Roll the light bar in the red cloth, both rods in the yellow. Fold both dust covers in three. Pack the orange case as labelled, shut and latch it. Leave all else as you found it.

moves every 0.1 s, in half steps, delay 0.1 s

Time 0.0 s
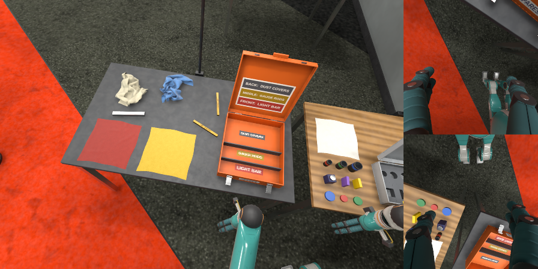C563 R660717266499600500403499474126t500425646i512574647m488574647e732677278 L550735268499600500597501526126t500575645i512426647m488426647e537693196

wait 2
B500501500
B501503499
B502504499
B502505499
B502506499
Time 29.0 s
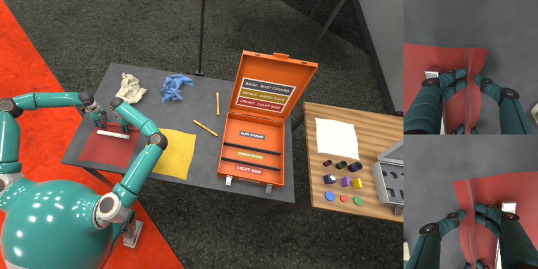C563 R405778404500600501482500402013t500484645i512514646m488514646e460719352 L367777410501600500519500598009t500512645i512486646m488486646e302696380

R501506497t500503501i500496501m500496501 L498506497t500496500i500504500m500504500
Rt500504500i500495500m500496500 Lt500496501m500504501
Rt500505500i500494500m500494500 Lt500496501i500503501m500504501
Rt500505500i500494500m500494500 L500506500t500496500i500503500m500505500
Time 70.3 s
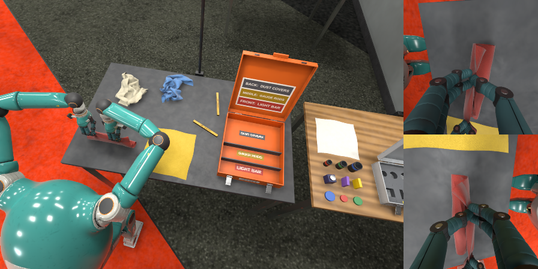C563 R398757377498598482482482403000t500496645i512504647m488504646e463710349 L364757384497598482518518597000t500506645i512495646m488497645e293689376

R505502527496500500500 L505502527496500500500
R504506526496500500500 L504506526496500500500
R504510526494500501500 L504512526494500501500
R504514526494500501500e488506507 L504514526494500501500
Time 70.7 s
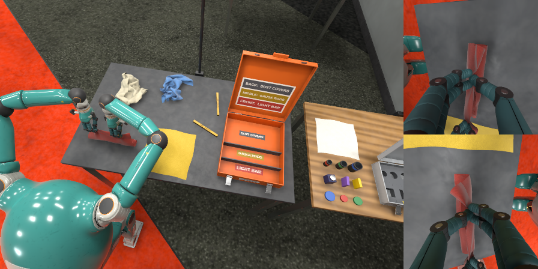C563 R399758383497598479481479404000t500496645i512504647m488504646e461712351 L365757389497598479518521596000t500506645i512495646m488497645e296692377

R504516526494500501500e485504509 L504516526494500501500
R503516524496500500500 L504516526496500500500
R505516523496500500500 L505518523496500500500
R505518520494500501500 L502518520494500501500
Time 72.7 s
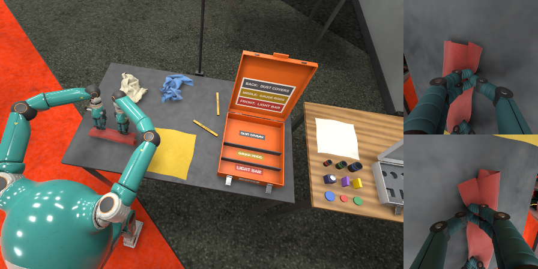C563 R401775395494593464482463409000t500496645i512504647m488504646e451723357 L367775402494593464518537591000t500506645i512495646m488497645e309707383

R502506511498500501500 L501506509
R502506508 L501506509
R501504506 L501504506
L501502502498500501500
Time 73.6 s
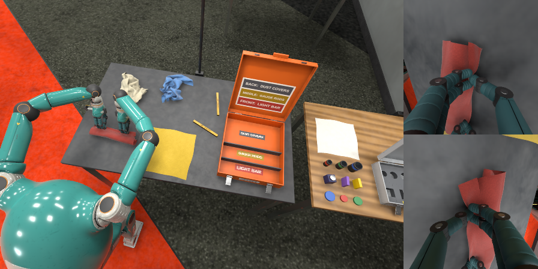C563 R402776397494593463483463409000t500496645i512504647m488504646e449724358 L367776404494592462518538591000t500506645i512495646m488497645e310708384

Rt500486500i500513500m500513500 Lt500512500i500488500m500486501
Rt500484501i500515501m500515501 Lt500514501i500487501m500485502
Rt500485502i500513501 Lt500513502i500488502m500486502
Rt500494501i500506501m500505501 Lt500505501i500495501m500494501
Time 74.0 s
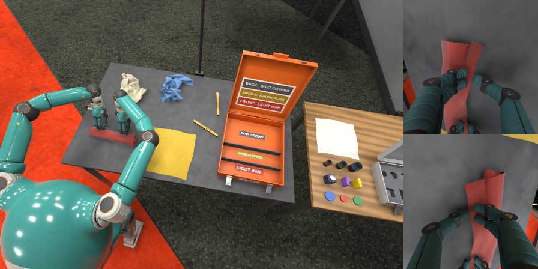C563 R402776397494593463482462409018t500481645i512517647m488517647e449724358 L367776404494592463518538591016t500517645i512484646m488483646e310708384

Rt500499500i500501500m500501500 Lt500503501m500499500
hold
Rt500501500 Lt500503501
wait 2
Lt500504501
R501494502504500500500 L499496503503500498500
R502480503511500498500e511480496 L500482507511500498500t500504502
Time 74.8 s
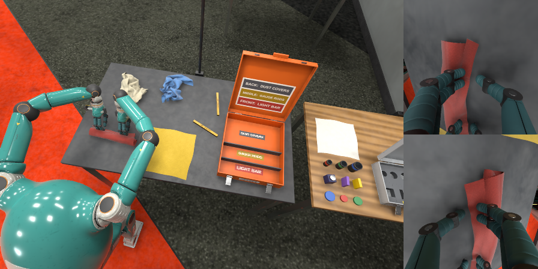C563 R402776397494593463482463409020t500481645i512518647m488518647e450724358 L367776404494593463518538591019t500518645i512482646m488482647e310708383

R500470504514500496500e514470492 L497472507515500498500
R497470502515500498500 L493470504517500497500t500499500
R492474495515500498500 L480472502517500497500t500498499
R487476489515500498500 L468476498515500498500
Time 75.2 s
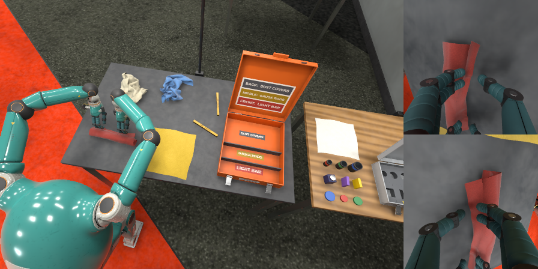C563 R402770398495596473482472406020t500481645i512518647m488518647e453718356 L366770405496596473518527594022t500521646i512482646m488482647e304701382

R480480482514500496500 L456476494515500498500
R475482478514500496500 L447478490513498499500t500499500
R473484474515500498500 L444478489512500497500
R473484474513500499500 L442478489512500497500
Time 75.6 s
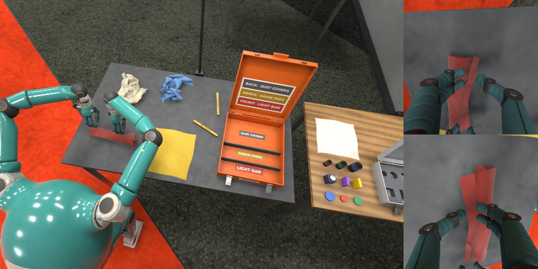C563 R398767395497598482482482403020t500481645i512518647m488518647e455716355 L358766404497598483518517597021t500520646i512482646m488482647e294697379

R473484474512500497500 L444478489513500499500
R473484474512500497500 L443480490513500499500
R474484476512500497500 L443478490513500499500e434482465
R474484476513500499500 L442478489512500497500e435484462
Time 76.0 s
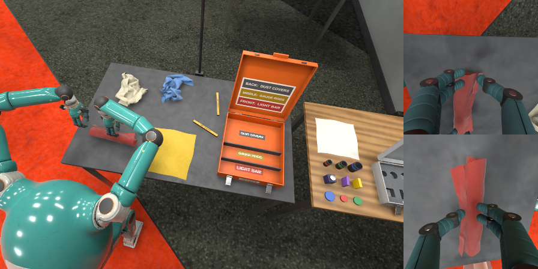C563 R392763389499600493482492402020t500481645i512518647m488518647e456713354 L346762402499600493519507598020t500519646i512482646m488482647e280693373

R479488480511500498500 L457484491511500498500
R489494490 L479494496
hold
R501500502500500500500 L500500500
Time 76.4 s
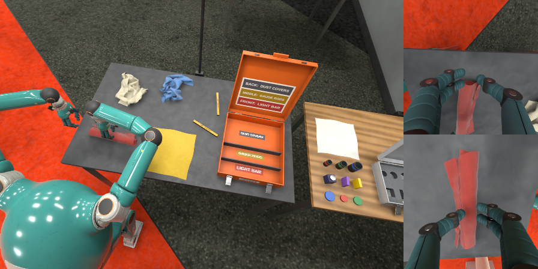C563 R388761386500600500481500402020t500481645i512518647m488518647e455710354 L337758400501600500519500598020t500519646i512482646m488482647e270691368

R500500500
hold
hold
R506512513t500492500i500508500m500508500
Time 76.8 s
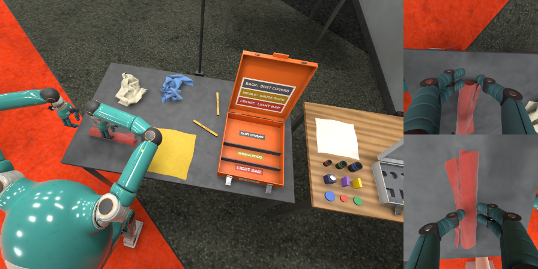C563 R388761386500600500481500402020t500481645i512518647m488518647e455710354 L337758400500600500519500598020t500519646i512482646m488482647e270691368

R510522524t500488500i500512500m500512500
R513526529t500489500e499512503
R513526529e501510502
R512524528e499510503
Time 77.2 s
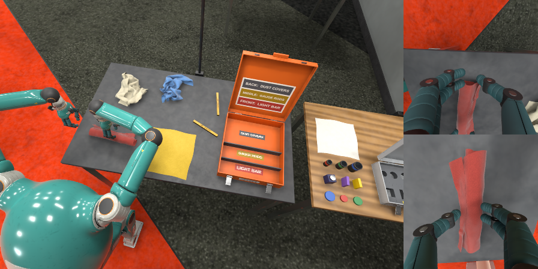C563 R390765391500600500481500402041t500470646i512529647m488528647e455712354 L337758400500600500519500598020t500519646i512482646m488482647e270691368

R510522524
R507520519
R505518516
R504516511
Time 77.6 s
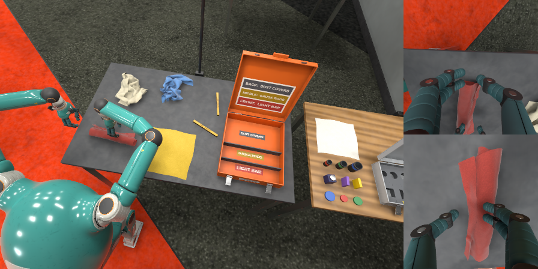C563 R392770396500600500482500402044t500469646i512530647m488530647e454715355 L337758400500600500519500598020t500519646i512482646m488482647e270691368

R503514510
R501514509
R502512511
R502514511
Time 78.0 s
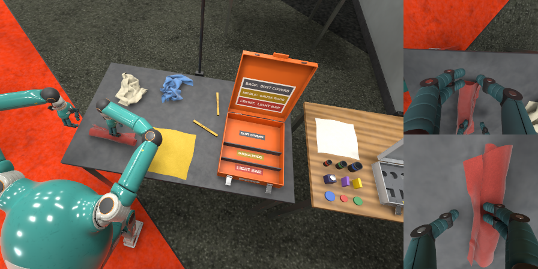C563 R392772398500600500482500402044t500469646i512530647m488530646e454716355 L337758400500600500519500598020t500519646i512482646m488482647e270691368

R502516511
R502514511m500502501
R502514511500500500500
R502514511m500503501
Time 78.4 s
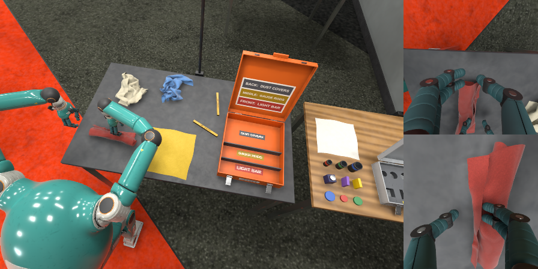C563 R393774400500600500482500402043t500469646i512530647m488528646e453717356 L337758400500600500519500598020t500519646i512482646m488482647e270691368

R502512511
R503510512
R503506512
R501504513m500502500
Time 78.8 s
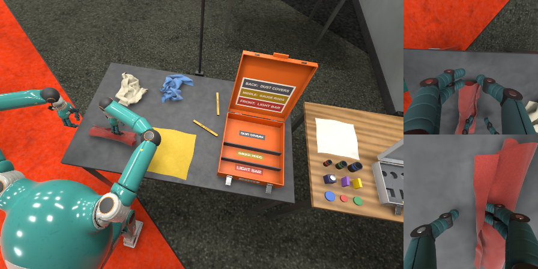C563 R393776403500600500481500402044t500469646i512530647m488530647e452719356 L337758400500600500519500598020t500519646i512482646m488482647e270691368

R502502515
R502502515
R503502517m500499500
R503500517m500498500
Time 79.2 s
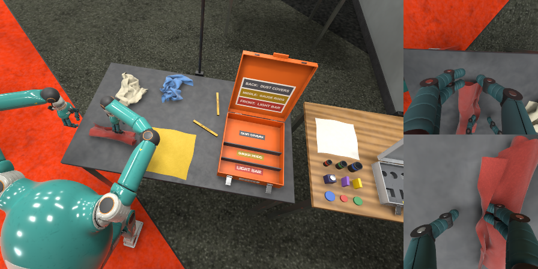C563 R394777406500600500481500402045t500469646i512530647m488532647e450720357 L337758400500600500519500598020t500519646i512482646m488482647e270691368

R503500517
R501500518
R503500517
R502500511
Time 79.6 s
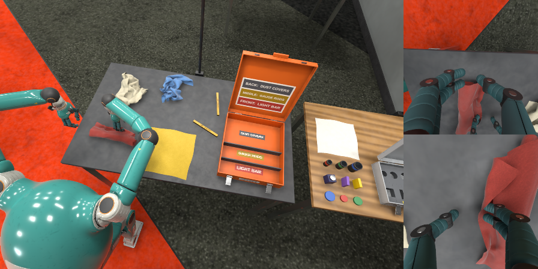C563 R394777409500600500481500402044t500469646i512530647m488530647e449720358 L337758400500600500519500598020t500519646i512482646m488482647e270691368

hold
hold
hold
R512500497
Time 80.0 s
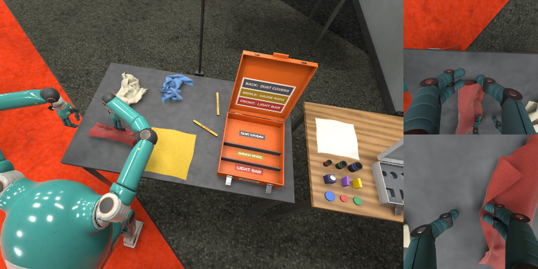C563 R394777411500600500481500402044t500469646i512530647m488530647e448720358 L337758400500600500519500598020t500519646i512482646m488482647e270691368

R526500496e521494492
R532498495e528494488
R529498494499500503500e528496488
R530500496
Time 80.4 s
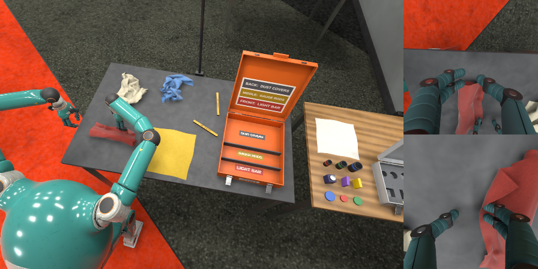C563 R400777410500600500481500402044t500469646i512530647m488530647e452719357 L337758400500600500519500598020t500519646i512482646m488482647e270691368

R530500496
R528498497
R528498497
R528498500
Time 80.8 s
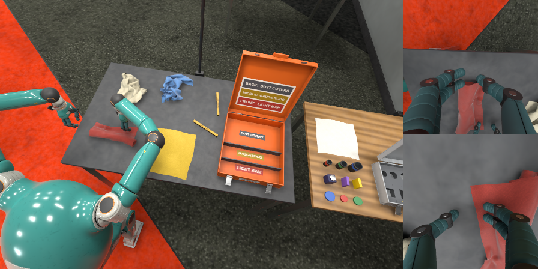C563 R406776409499600500481500402044t500469646i512530647m488530647e457719354 L337758400500600500519500598020t500519646i512482646m488482647e270691368

R528500500
R528500500
R526498501
R526494505
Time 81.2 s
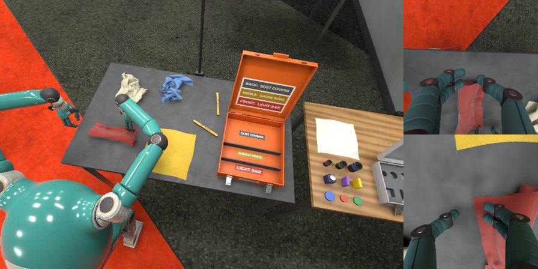C563 R412776409499600500481500402044t500469646i512530647m488530647e461719352 L337758400500600500519500598020t500519646i512482646m488482647e270691368

R525494506
R522492505
R518488506
R507482503
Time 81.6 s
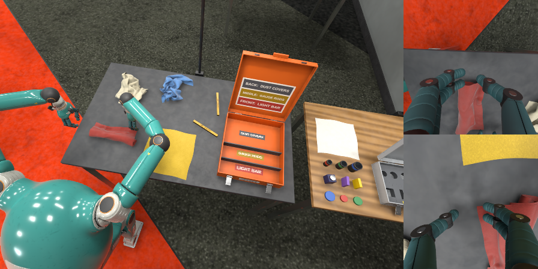C563 R417774410499600500481500402044t500469646i512530647m488530647e463719351 L337758400500600500519500598020t500519646i512482646m488482647e270691368

R497478499
R492474495
R489472493
R487472494e496478500
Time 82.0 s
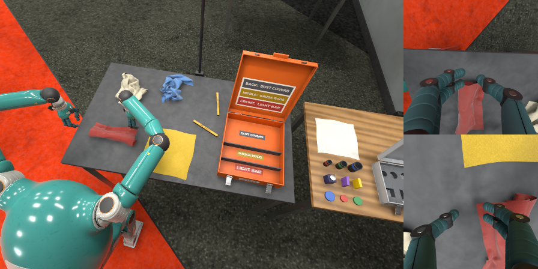C563 R416770410499600500481500402044t500469646i512530647m488530647e463717351 L337758400500600500519500598020t500519646i512482646m488482647e270691368

R487474494
R492484495
hold
hold
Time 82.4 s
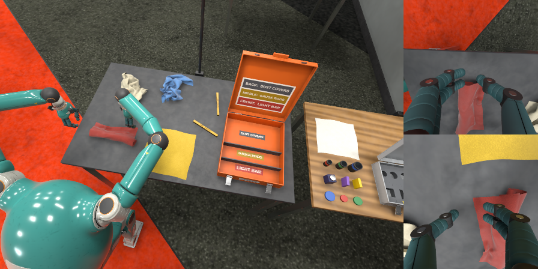C563 R414765409499600500481500402044t500469646i512530647m488530647e462714351 L337758400500600500519500598020t500519646i512482646m488482647e270692368

hold
R477498486t500493500i500507500m500507500
R454498470
R443496464
R444496466502498499500
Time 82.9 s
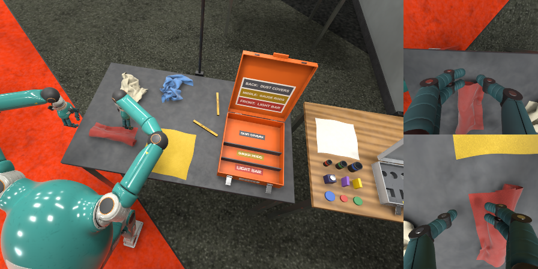C563 R409765405499600500481500402053t500465646i512535647m488534647e461713351 L337758400500600500519500598020t500519646i512482646m488482647e270692368

R444496466
R443496464
R445496463
R446498465
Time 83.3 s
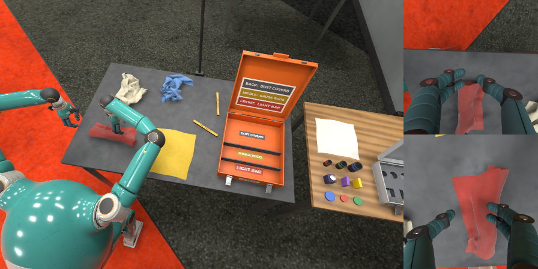C563 R397764398500600501482501402057t500462646i512537647m488537647e458713353 L337758400500600500519500598020t500519646i512482646m488482647e270692368

R444498466e472492512
R448496468499498498500e471488510 Le502490499
R469498479
hold
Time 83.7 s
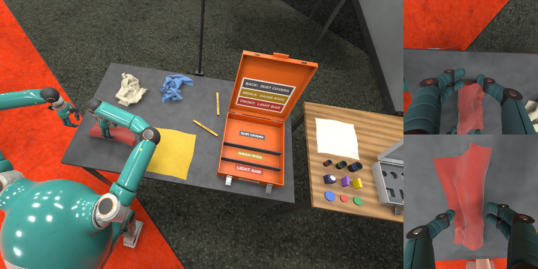C563 R386763390500600501483501401057t500462646i512537647m488537647e452711355 L337758401500600500519500598020t500519646i512482646m488482647e270690367

R500498500
hold
hold
hold
R498510501t500505500i500495500m500495500
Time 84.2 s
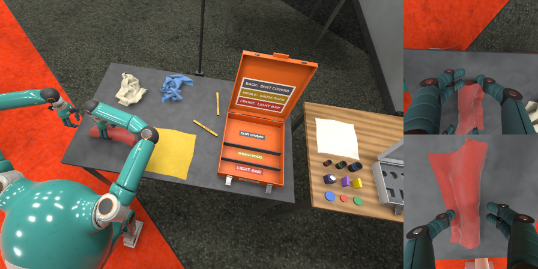C563 R384764389500600500483500401057t500462646i512537647m488537647e451711356 L337758400500600500519500598020t500519646i512482646m488482647e270690367

R497520499
R496524498t500505500i500495500m500495500
R497522499501498502500t500504499i500497499m500497499
R499524498t500510497i500492498m500492498
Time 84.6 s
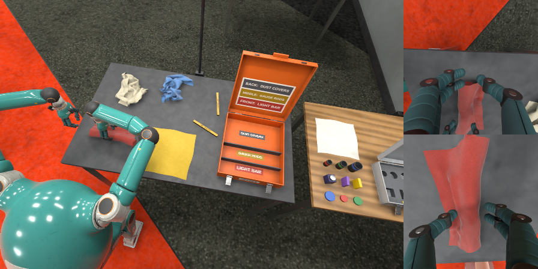C563 R384768389500600500484500401047t500468645i512532647m488532647e451713356 L337758400500600500519500598020t500519646i512482646m488482647e270690367

R499522498498498501500t500503499i500497499m500497499
Rt500498501i500500501m500500501
R498504501m500503501
Rt500497501i500502501
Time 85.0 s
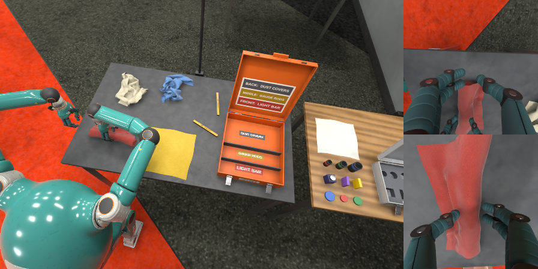C563 R383771389500600500485499401043t500469645i512530647m488530646e451715356 L337758400500600500519500598020t500519646i512482646m488482647e270690367

hold
hold
R500504500
R500510500
R502512499
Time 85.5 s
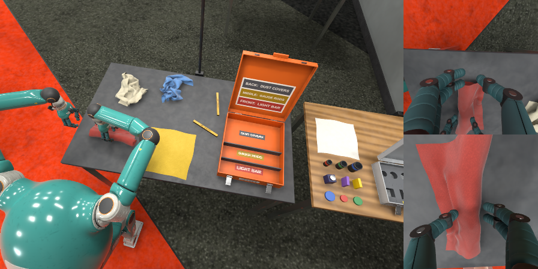C563 R383772389499600500485499401045t500469645i512530647m488531647e451716356 L337758400500600500519500598020t500519646i512482646m488482647e270690367

R502512499502500499500
R500512500
R500512500
R500512500
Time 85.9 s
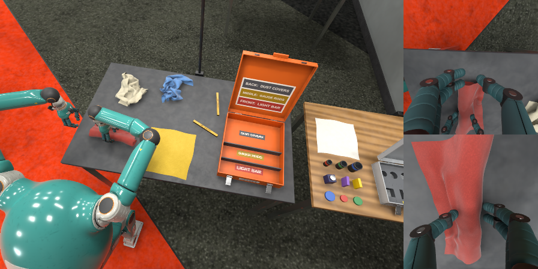C563 R383775389500600500485500401045t500469645i512530647m488531647e451717356 L337758400500600500519500598020t500519646i512482646m488482647e270690367

R500512500
R500510500
R500506500
hold
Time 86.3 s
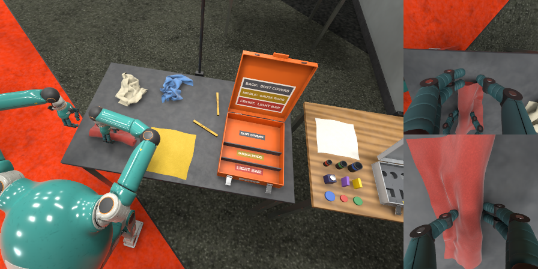C563 R384777389500600500485500401045t500469645i512530647m488531647e451718356 L337758400500600500519500598020t500519646i512482646m488482647e270690367

hold
Rt500502500i500498500m500498500
Rt500505500i500494500m500495500
hold
Rt500505500i500494500m500495500
Rt500505500i500494500m500495500
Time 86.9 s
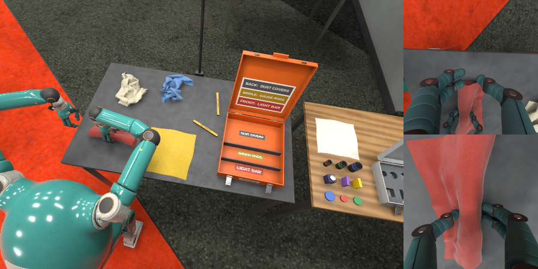C563 R383777389500600500485500401036t500473645i512525647m488526646e451718357 L337758400500600500519500598020t500519646i512482646m488482647e270690367

Rt500505500i500494500m500495500
Rt500505500i500494500m500495500
Rt500505500i500494500m500495500
Rt500501499i500493499m500495500
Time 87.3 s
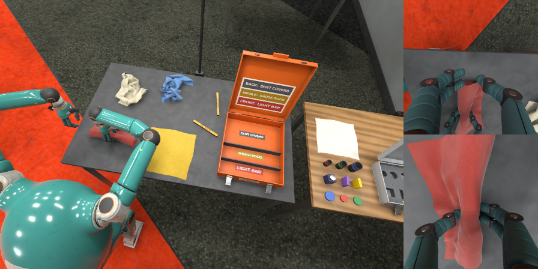C563 R383777389500600500485500401029t500475646i512522647m488522647e451718356 L337758400500600500519500598020t500519646i512482646m488482647e270690367

Rt500501499i500493499m500495500
Ri500492499m500494500
Rt500502500i500493499m500494500
Rt500502500i500492499m500494500
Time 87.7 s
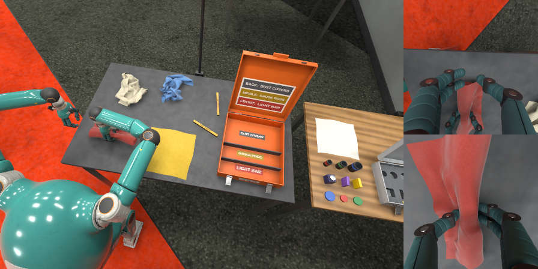C563 R383776389500600500485500401028t500473646i512519648m488518647e451718356 L337758400500600500519500598020t500519646i512482646m488482647e270690367

Rt500502499i500492499m500493499
Ri500492499m500493499
Rt500503499i500497499m500492499
Rt500502499
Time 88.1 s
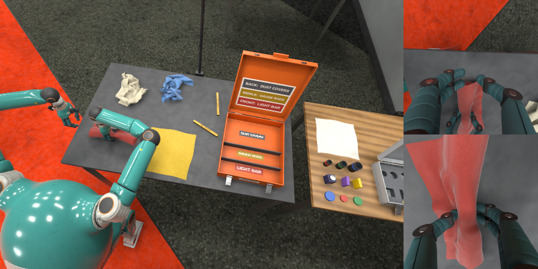C563 R383776389500600500485500401028t500470646i512515648m488515648e451718356 L337758400500600500519500598020t500519646i512482646m488482647e270690367

Rt500504499i500494498m500496498
Rt500511497i500489496m500491496
Rt500518495i500484494m500487494
Rt500521493i500483493m500484493
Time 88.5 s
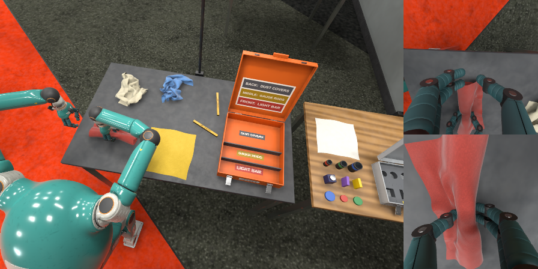C563 R383777389500600500485500401027t500470646i512514648m488514647e451718356 L337758400500600500519500598020t500519646i512482646m488482647e270690367

hold
hold
hold
hold
